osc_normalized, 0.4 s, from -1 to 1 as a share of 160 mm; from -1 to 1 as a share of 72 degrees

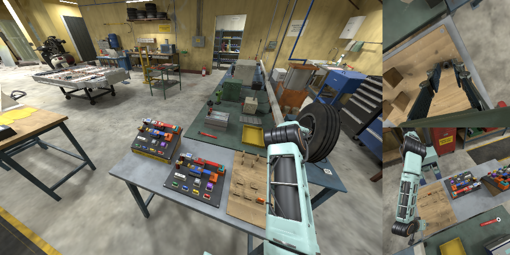R 658 -148 24, 0 0 -100, -23 -97 0, 30. Base. Camera 1 168 691, 75 30 -59, 37 -93 0

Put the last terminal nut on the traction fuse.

[0.001, 0.001, -0.004, 0.000, 0.000, 0.000, 1.00, 0.000, 0.000, 0.000]
